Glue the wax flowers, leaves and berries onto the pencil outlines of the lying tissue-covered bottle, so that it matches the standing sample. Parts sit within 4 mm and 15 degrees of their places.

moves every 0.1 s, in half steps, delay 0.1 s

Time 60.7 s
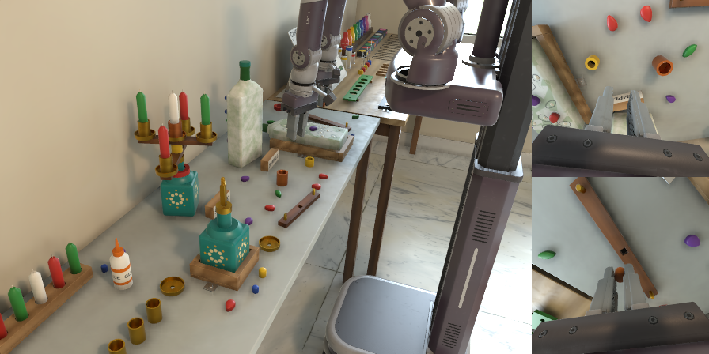C529 R553647649500600500415500447015e566521637 L524636548493600505431499427023e539510534

R490472436500462498500 L482498366500482508500
R492474436500462500500 L482500368498482508500
R494474436500462500500 L482500370494482508500
R498478434500464500500 L483500380496484506500
R500484432498464500500 L485502396504488504500
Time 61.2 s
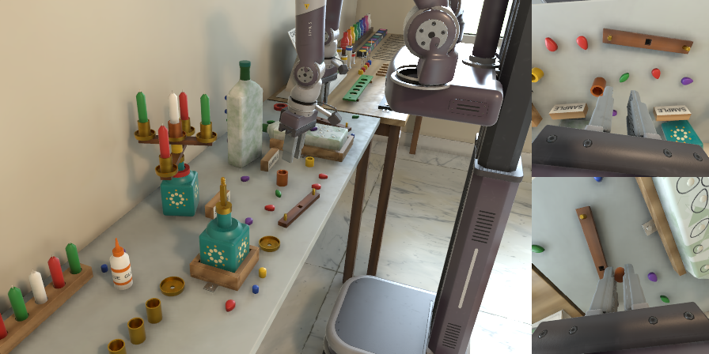C529 R550640632500600501440501420015e562513624 L519636513486599504444495417023e533509508

R500490432498462500500 L485502406508490504500
R498494432500462500500 L485502410508492504500
R498496434500462500500 L483504410508494506500
R498496436500462500500 L483504410506494508500
R498498440500462500500 L481504408506494510500
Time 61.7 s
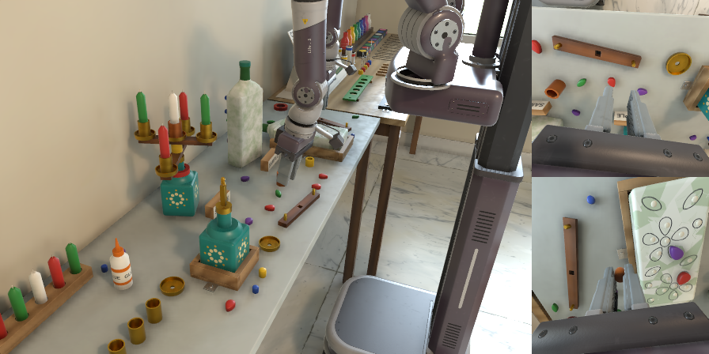C529 R549638616500600500468500405015e559511612 L516637491482598511451500413023e530510486

R496500446500462500500 L479504409504494512500
R499502452500466500500 L479508405504494512500
R499502460500470500500 L477510401504494514500
R499500468500474500500 L475510401504492514500
R499500472500476500500 L473512405502492514500
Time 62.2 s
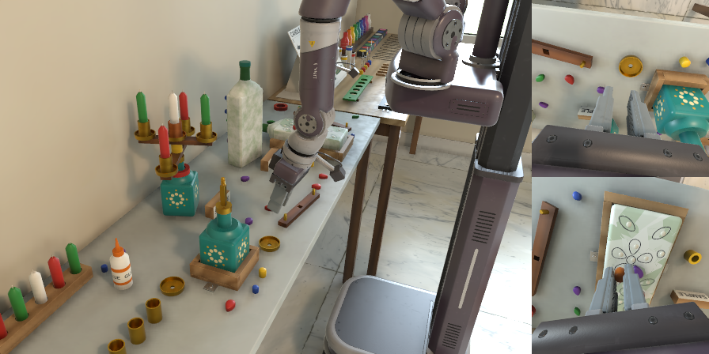C529 R547638601500600500504500400015e556511599 L510639463470594516456501410023e535517458

R499500480500482500500 L473518411502494516500
R502500492 L472524415504492516500
L472528433504492516500
L475532457504494514500
L481526479502496510500
